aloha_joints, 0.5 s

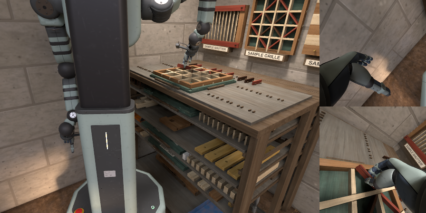R joints 148 49 -42 128 -31 22 -54, 363 -404 895, 8 16 -98, 98 -21 5, 3, tips 13 32 105, 20 47 105, 7 47 106, -9 35 47. L joints 24 1 9 53 34 66 42, 155 257 490, 7 3 -100, -90 -42 -8, 81, tips 13 10 103, 18 -89 104, 3 -89 105, -11 -90 102. Torso joints 768. Base. Camera -823 -126 1150, 91 -10 -40, -10 -99 3
[0.422, 0.012, 0.153, 0.930, 0.597, 1.153, 0.741, 1.00, 0.013, 0.010, 0.103, 0.018, -0.089, 0.104, 0.003, -0.089, 0.105, -0.011, -0.090, 0.102, 2.581, 0.853, -0.736, 2.234, -0.546, 0.386, -0.943, 0.03, 0.013, 0.032, 0.105, 0.020, 0.047, 0.105, 0.007, 0.047, 0.106, -0.009, 0.035, 0.047, 0.768, 0.000, 0.000, 0.000]

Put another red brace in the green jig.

[0.422, 0.012, 0.154, 0.930, 0.598, 1.154, 0.740, 1.00, 0.013, 0.010, 0.103, 0.018, -0.089, 0.104, 0.003, -0.089, 0.105, -0.011, -0.090, 0.102, 2.495, 0.758, -0.600, 2.291, -0.385, 0.602, -0.861, 0.00, 0.016, 0.052, 0.096, 0.018, 0.038, 0.102, 0.005, 0.036, 0.100, -0.009, 0.036, 0.047, 0.768, 0.000, 0.000, 0.000]
